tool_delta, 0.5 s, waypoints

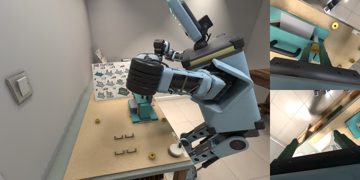R 182 317 1020, 0 100 0, -36 0 -93, 110. L 72 380 657, -1 100 0, 32 1 -95, 27. Base. Camera 1359, -1 43 90, 100 3 0

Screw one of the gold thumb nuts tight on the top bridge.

R500500500 L500500500500501635487 B500500500
